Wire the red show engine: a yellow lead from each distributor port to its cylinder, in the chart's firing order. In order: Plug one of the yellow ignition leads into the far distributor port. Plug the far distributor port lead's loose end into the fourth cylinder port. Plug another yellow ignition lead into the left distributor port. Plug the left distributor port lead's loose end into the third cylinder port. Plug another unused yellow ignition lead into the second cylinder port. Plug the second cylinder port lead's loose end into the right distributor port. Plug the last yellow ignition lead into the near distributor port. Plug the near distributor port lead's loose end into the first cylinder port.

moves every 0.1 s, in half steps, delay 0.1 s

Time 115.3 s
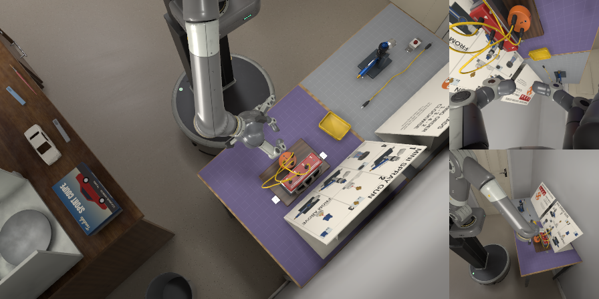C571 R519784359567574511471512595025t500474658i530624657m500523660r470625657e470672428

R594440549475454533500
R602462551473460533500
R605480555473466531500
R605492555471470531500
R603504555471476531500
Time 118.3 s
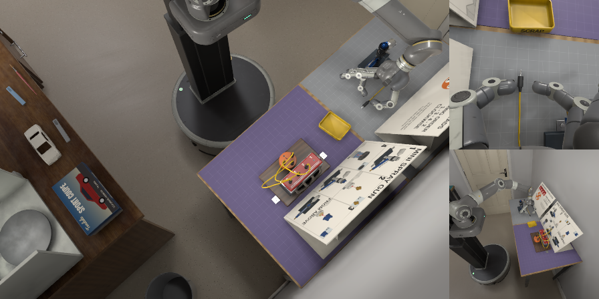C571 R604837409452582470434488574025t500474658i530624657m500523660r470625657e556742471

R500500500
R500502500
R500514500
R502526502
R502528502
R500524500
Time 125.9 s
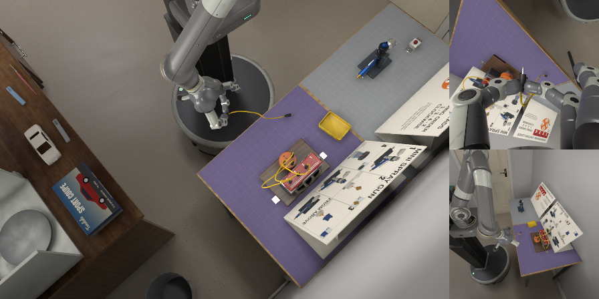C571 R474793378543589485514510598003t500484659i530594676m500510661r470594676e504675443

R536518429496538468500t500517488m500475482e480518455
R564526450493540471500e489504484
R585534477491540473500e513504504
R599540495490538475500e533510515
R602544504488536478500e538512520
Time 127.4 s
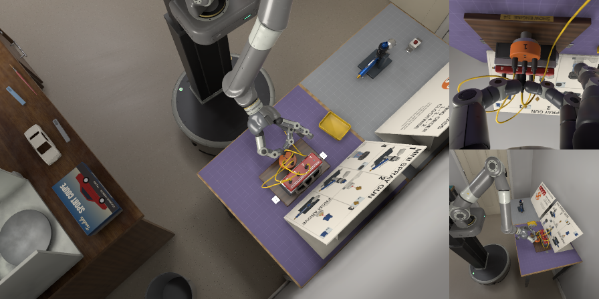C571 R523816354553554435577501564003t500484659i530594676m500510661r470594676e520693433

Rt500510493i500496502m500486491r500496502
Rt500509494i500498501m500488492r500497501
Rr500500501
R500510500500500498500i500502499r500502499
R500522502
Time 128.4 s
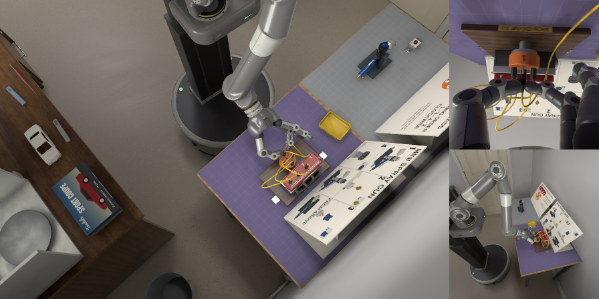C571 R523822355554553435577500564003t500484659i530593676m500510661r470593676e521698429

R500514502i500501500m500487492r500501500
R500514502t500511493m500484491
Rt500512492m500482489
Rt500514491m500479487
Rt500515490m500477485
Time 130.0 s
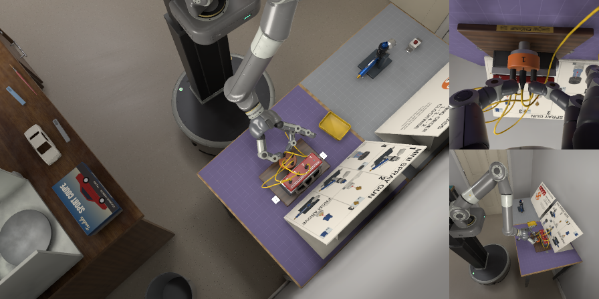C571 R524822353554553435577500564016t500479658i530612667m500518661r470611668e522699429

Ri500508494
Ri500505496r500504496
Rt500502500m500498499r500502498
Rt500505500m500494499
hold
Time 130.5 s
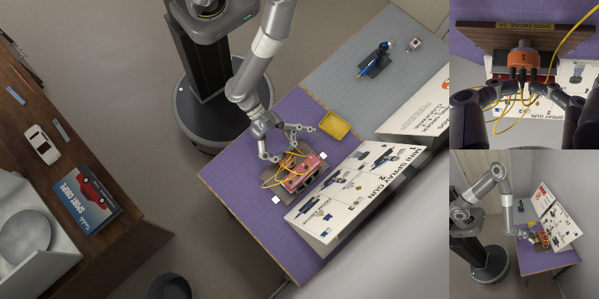C571 R525822353554553435577500564016t500479658i530623658m500519660r470623658e522698429

Rt500504500m500495500
Rt500503500m500495500
Rt500503500m500495500
Rt500498500m500495500
Rt500502498i500502498m500495497r500499501
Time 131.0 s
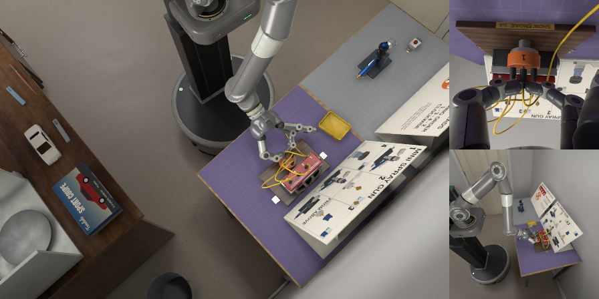C571 R525822353554553435577500564003t500484658i530622660m500511660r470624657e522698429

Rt500509495i500499501m500487492r500493506
R500502498t500515492i500495504m500480486
Rt500515492i500492506m500479486r500492506
Ri500491506m500478485r500492506
Rt500515491i500492506m500477484r500492506
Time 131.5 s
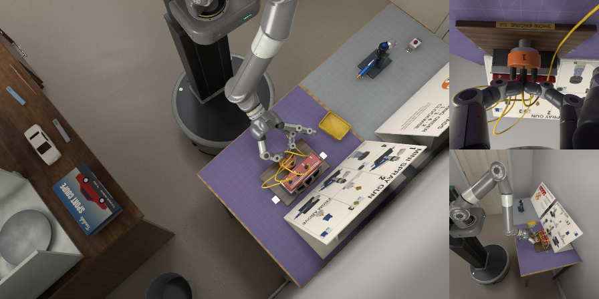C571 R525822353554553435577500564000t500486657i530618663m500509659r470618662e522698429

Ri500492505r500492505
Ri500492505r500492505
R500504502r500492505
R500510502i500494503r500492505
R500514502i500495503r500492504
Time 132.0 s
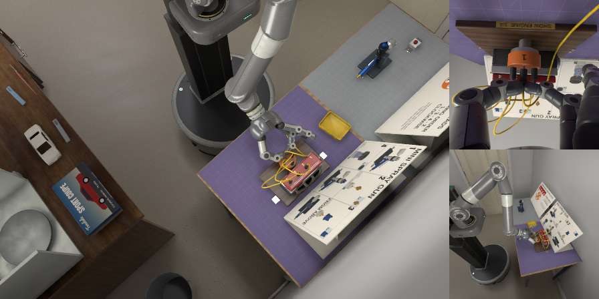C571 R525822353554553435577500564000t500486657i530604672m500509659r470605671e522699429

R500516502i500495502r500495502
R500520502
R500518500i500497501r500497501
R498518502i500496501
hold
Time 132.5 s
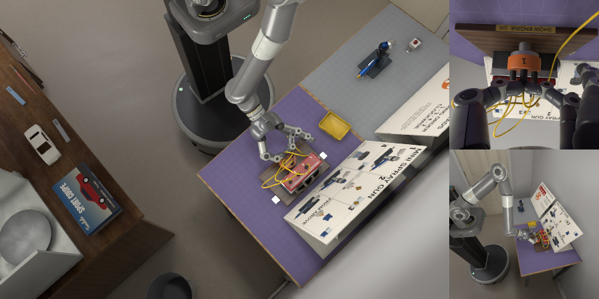C571 R525824352554552435577501564000t500486657i530598675m500509659r470597675e522700428

R500514502
R500506502
R500504502
hold
hold
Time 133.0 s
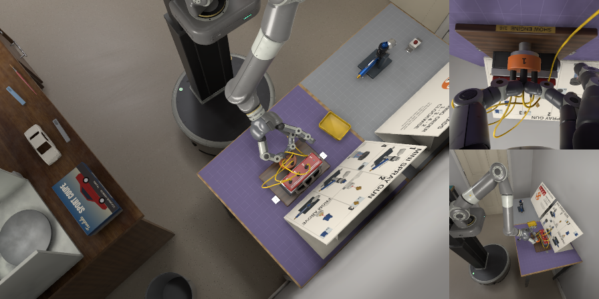C571 R525823353554553435577500564000t500486657i530594676m500509659r470595676e522700428

Rm500477485
Rt500510494i500506498m500483489r500505498
Rt500499498i500518491m500498496r500518490
Rt500490501i500524486m500512500r500519489
Rt500488502i500520487m500515501r500520487
Rt500488502i500514489m500515502r500514489
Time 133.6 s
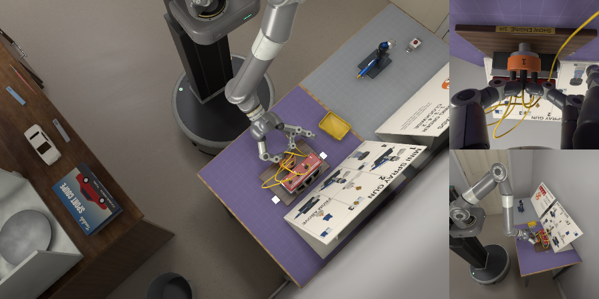C571 R525824353554553435577500564004t500484656i530610668m500511658r470610668e522700428

Rt500494501m500507502r500509492
Rt500498500i500503497m500501501
Ri500505496r500503497
Rt500501500r500503497
Ri500503497r500503497
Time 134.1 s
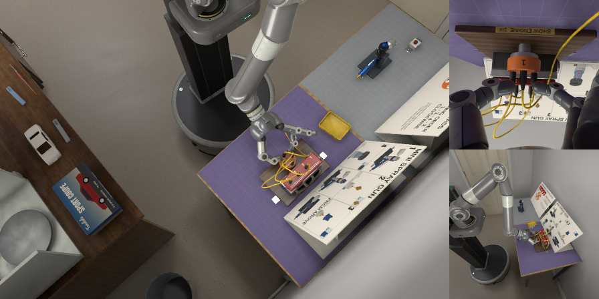C571 R525824353554553435577500564027t500474658i530623658m500524660r470619662e522700428

Rr500503497
R498498502r500503497
R492492512
R481484522
R471476531504492501500e483472509
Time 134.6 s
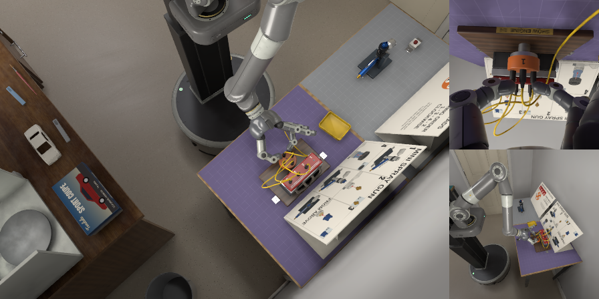C571 R523823354554553435577500564026t500474658i530625657m500523660r470616665e522699428

R464470539511480506500r500506495e473464511
R468472536516470511500e487470519
R471476530521464517500e512490524
R476480525524462522500r500505496e525504526
R476480525525460528500r500505496e523502528
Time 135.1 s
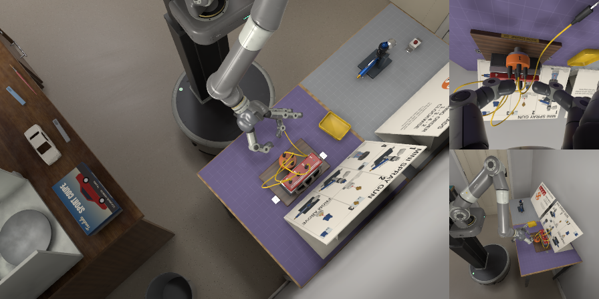C571 R516816363561564453562498578025t500474658i530625657m500523660r470618663e519693433

R476480527524462532500r500505496e513492530
R476480527522470535500r500504496e510486535
R480482526522476535500e521494541
R484484527521484537500e533506547
R490490526519490539500e544516553
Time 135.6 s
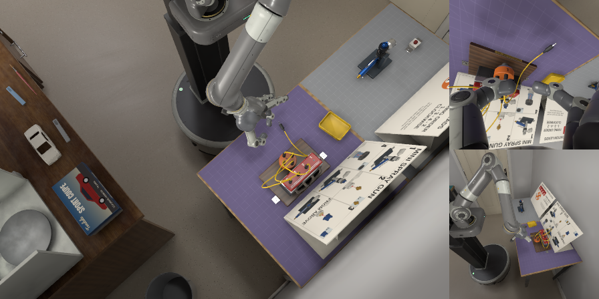C571 R508811373545589490535493593025t500474658i530625657m500523660r470624658e524691442

R502500524517498540500e550528554
R516510520517506538500e553540550
R526518508519512537500
R532526498519520537500
R535530494521528537500
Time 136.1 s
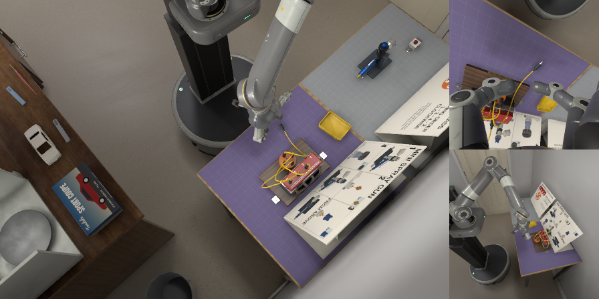C571 R511813378511599505542490590025t500474658i530625657m500523660r470625657e536699455

R535530494522534535500
R533534494524540532500
R532538498526548530500
R531546505529554525500
R527552514526552520500
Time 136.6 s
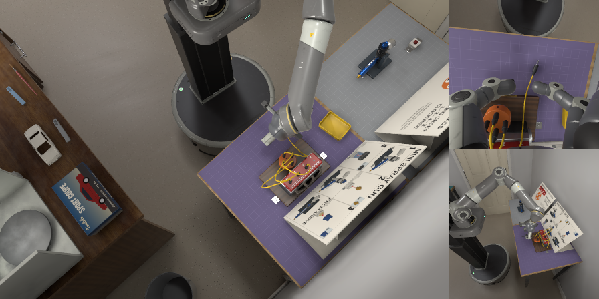C571 R520823378486595529576491564025t500474658i530625657m500523660r470625657e543714448

R521556527516534511500
R518554535507514503500e512532498
R512542532502504500500
R506528521
R500512510
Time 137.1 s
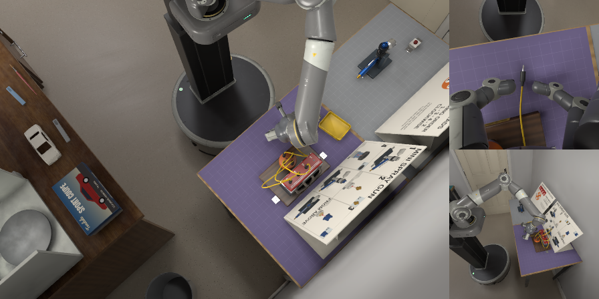C571 R525836385486590542589492546025t500474658i530625657m500523660r470625657e543724440

hold
hold
hold
R500514500498502500500
R500526502498504498500
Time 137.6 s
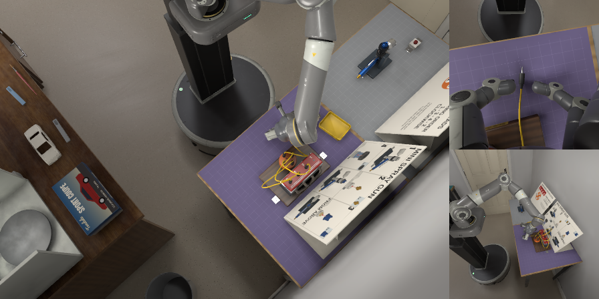C571 R525837386487590542589492545025t500474658i530625657m500523660r470625657e544725441

R500528502
R498524500
R498520500
R500514500
hold
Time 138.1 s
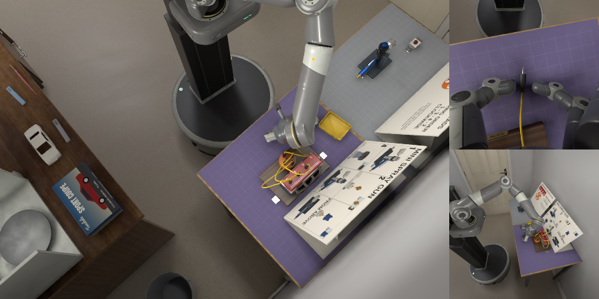C571 R525844386488590542589491544025t500474658i530625657m500523660r470625657e544728440

hold
hold
Rt500504501m500495500
hold
Rt500504500m500495500
Rt500504500m500495500
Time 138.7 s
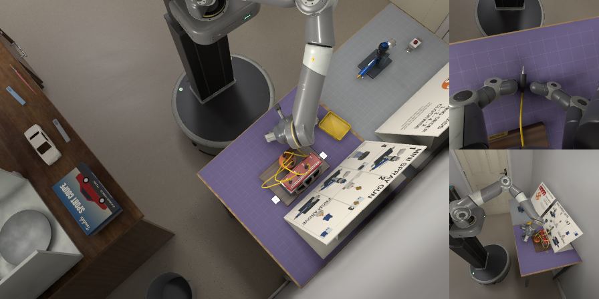C571 R524844386488590541589492544018t500478658i530625657m500519660r470625657e545729440

Rm500495500
Rt500503500m500495500
Rt500504500m500495500
Rt500504500m500495500
Rt500504500m500494500
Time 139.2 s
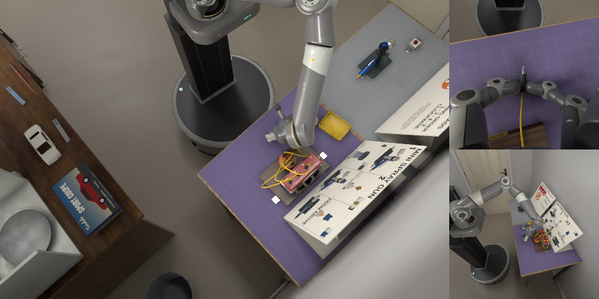C571 R525844386488590541589492544007t500482658i530625657m500512661r470625657e545729440

Rt500502498i500499501m500496497
Ri500496503m500495496r500497503
Rt500504498i500494505m500494497r500495505
R500498500i500493506m500493497r500493506
R500494500t500505498i500494505r500494505
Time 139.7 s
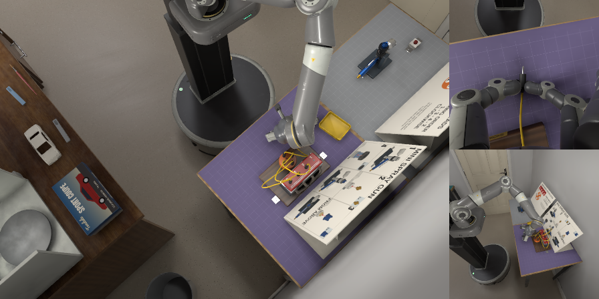C571 R525844386488590542589491544004t500483658i530620660m500510660r470622660e545729440

R500488500t500505497i500492506m500492495r500495504
R500482500t500506497i500492506m500491495r500494504
R500476500i500492505m500490495r500494504
R500468498t500507496i500493505m500489494r500493504
R500472498i500494504r500492505
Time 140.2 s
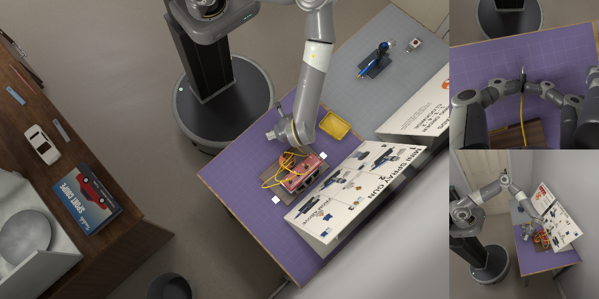C571 R525841386488590541589491544004t500483658i530610668m500510661r470613667e544726441

Rt500508496i500493504m500488493r500492505
Ri500496502r500492505
Ri500496502r500492504
Rt500508495i500495502
R502490500r500495502
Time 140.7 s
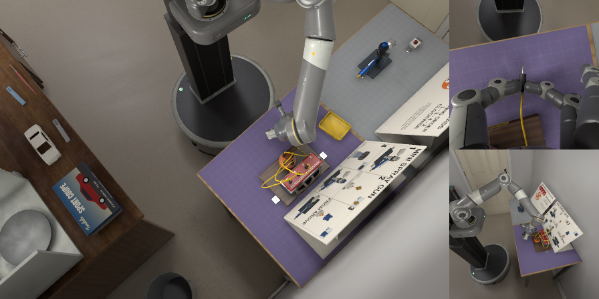C571 R525837386488590542589491544004t500483658i530601673m500510661r470600674e544724441

R509472494i500495502r500496502
R515452491492502499500e503474528
R521438490477506496500
R527432489464510492500t500509495i500498501m500486492
R528434487454512490500t500510494m500484490
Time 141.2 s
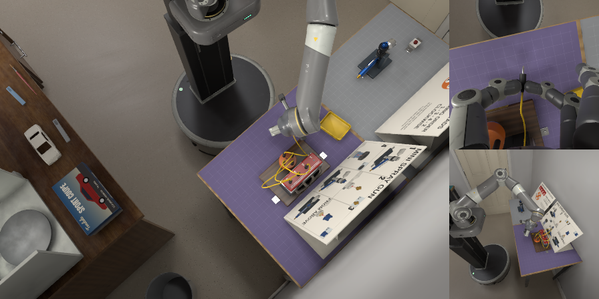C571 R529826384492595531591494542004t500483658i530596676m500510661r470595676e544717448

R530444485447512489500t500512493m500481488
R534452484445512489500t500513492m500480487
R535462480443514490500t500514492i500501499m500479487r500501499e514502625
R536470475443514490500i500503499m500479486r500502499e515524621
R540478473443514490500t500514491m500478485r500503498e514540613
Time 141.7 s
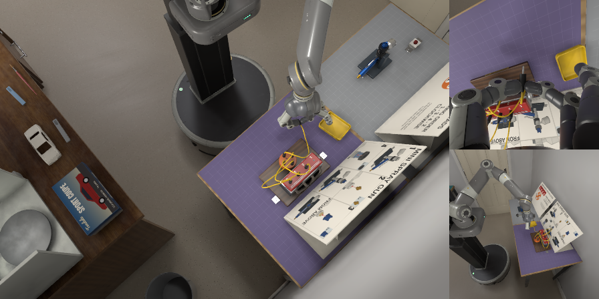C571 R538812378504598481595502530003t500484659i530595676m500510661r470595676e546708479

R542486470443514490500t500515491m500477485e512558605
R541492468443514490500t500515490m500476484e513576597
R540494463443512490500e515596587
R534498453443512490500t500516489i500499500m500475482r500499501e516618568
R525502443443514488500e513626551
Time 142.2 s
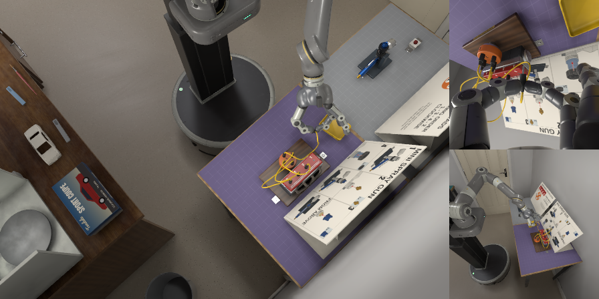C571 R550808368508575434599503515003t500484659i530598675m500510661r470598674e550725506

R511508435449512489500i500498501m500474481r500498501e512634522
R495512434460508493500
R483514438473506495500
R482514452
R487510470496498501500i500499500r500499501
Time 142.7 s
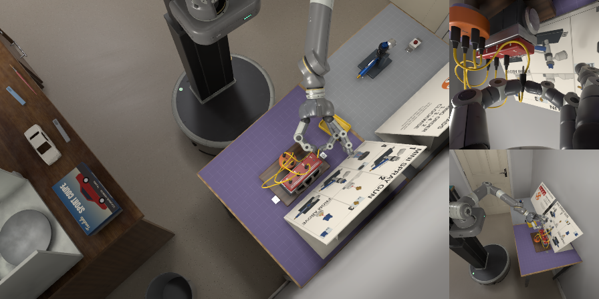C571 R550809352505547412600499505003t500484659i530596676m500510661r470596676e553757509

R492506487t500515490m500476483
R497502496t500512493i500497501m500481488r500496502
Rt500509495i500496502m500486492r500495502
Rt500508495i500498501m500487492r500498501
Ri500501500r500501500
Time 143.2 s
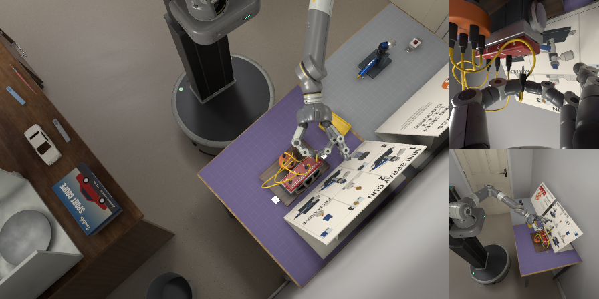C571 R549810348506545411600499506003t500484659i530592677m500510661r470592678e553763506

R500502500r500502499
R500514502496500501500
R500526502492500501500
R500524502t500509494i500501499m500485491r500501499
R500518502t500508495m500487492
R500514500
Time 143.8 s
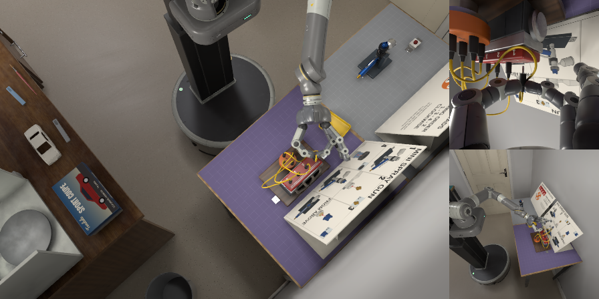C571 R549814348506542409600500506003t500483659i530594677m500510661r470593677e552770508

R500514500t500509495m500486492
R500514500
R498516500m500485491
R498514500t500511493m500482489
Rt500513492m500480487
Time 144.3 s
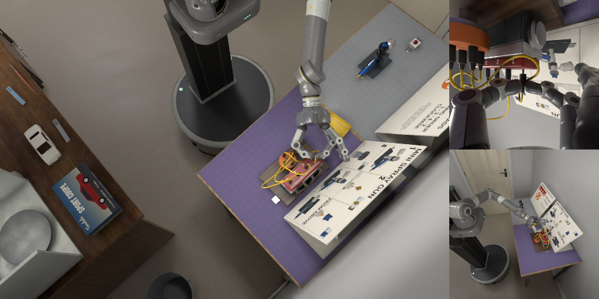C571 R549817348506542409600500506003t500484659i530595676m500510661r470594676e551772508

Rt500514491m500478485
Rt500516490m500476483
Rm500475483r500501500
R500504500t500512493i500508496m500482488r500508496
R498502502t500503497i500517491m500496495r500517491
Rt500496500i500523487m500507499r500522487
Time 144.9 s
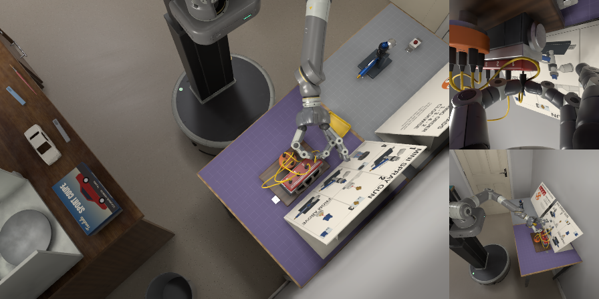C571 R549817348506542409600500506003t500484659i530599674m500510661r470599674e551772508

R500500500t500495500i500517489m500509499r500517489
R499494496t500495500i500514489m500509500r500513490
R499490492m500504501r500509493e501500496
R500490490m500501500
R502492487
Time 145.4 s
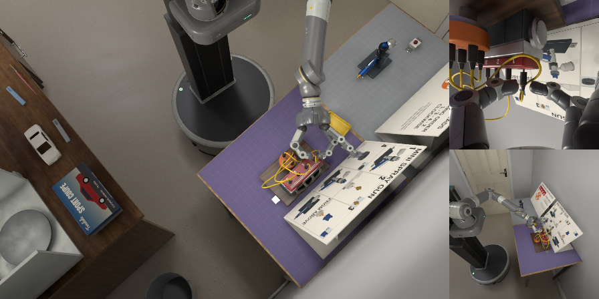C571 R549816347506542410600500506017t500479658i530623658m500519660r470624658e551772507

R500496490
R499498496
hold
hold
Rt500505500m500496500
Rt500506500m500495500
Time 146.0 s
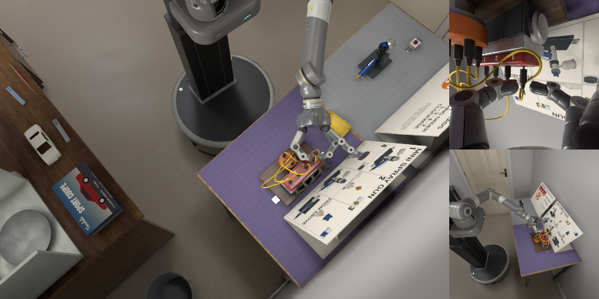C571 R549815346506542410600500506017t500479658i530624657m500519660r470625657e552772505

hold
Rt500504500m500495500
Rt500503500m500495500
Rt500499500m500495500
Rt500499500m500499500
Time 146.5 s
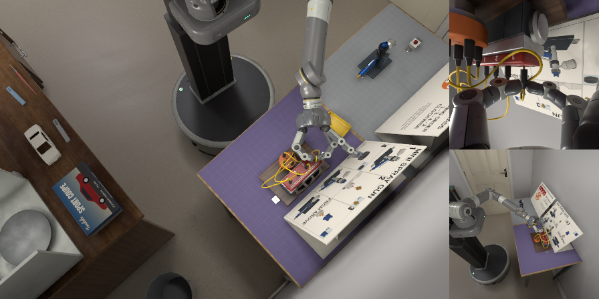C571 R549815346506542410600500506005t500485658i530624657m500513660r470625657e552772505

Rt500506497i500497502m500491495r500498502
R500502500t500512493i500493506m500482489r500495505
Rt500516490i500492506m500476484r500491507
Rt500515491i500492506r500492507
Rt500515491i500492506r500492506
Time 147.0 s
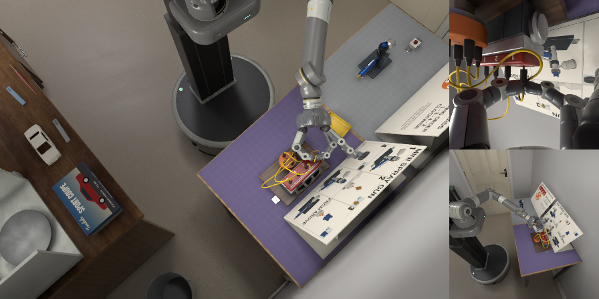C571 R549815346506542410600500506000t500486657i530619662m500510659r470619662e552772505

Ri500492505r500492506
Ri500492505r500492505
Ri500492505r500492505
R500506500i500492505r500494504
R500510500i500492505r500494504
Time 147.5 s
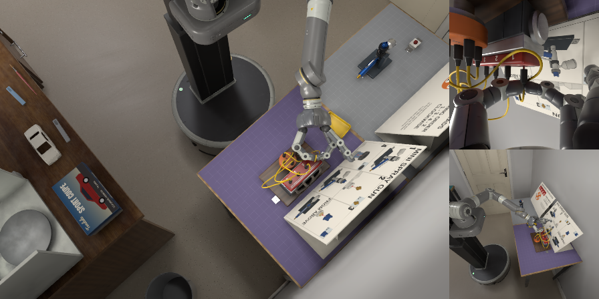C571 R549815345506542409600500506000t500487657i530606670m500510659r470607670e552772505

R500514500i500491504r500496502
R500520500r500499500
R500524500i500496502r500500499
R502524502r500498501
R502524502r500495502
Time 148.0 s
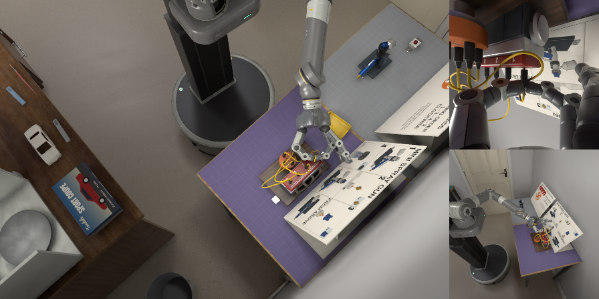C571 R548816345506542409600499506000t500487656i530595676m500510659r470602673e552773505

hold
R502510502
R502504502r500497501
hold
hold
